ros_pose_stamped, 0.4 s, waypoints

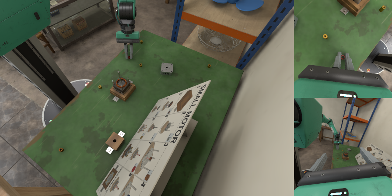R 323 -308 329, 14 99 -7, 90 -10 42, 110. L 389 280 15, 23 -39 -89, -86 -50 0, 13. Base. Camera 795 -177 617, -27 42 -87, 84 54 0
right_pose: {position: {x: 0.3226, y: -0.3084, z: 0.3295}, orientation: {x: -0.437, y: -0.586, z: -0.600, w: 0.324}}
right_gripper: {position: 0.1100}
left_pose: {position: {x: 0.3889, y: 0.2802, z: 0.0152}, orientation: {x: 0.843, y: -0.485, z: 0.200, w: 0.115}}
left_gripper: {position: 0.0125}
base: {forward: 0.0000, left: 0.0000, turn_left: 0.000}

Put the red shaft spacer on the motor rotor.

right_pose: {position: {x: 0.3232, y: -0.3082, z: 0.3294}, orientation: {x: -0.438, y: -0.586, z: -0.600, w: 0.325}}
left_pose: {position: {x: 0.3904, y: 0.2773, z: 0.0245}, orientation: {x: 0.848, y: -0.478, z: 0.200, w: 0.113}}
left_gripper: {position: 0.0003}
base: {forward: -0.0002, left: 0.0000, turn_left: 0.000}
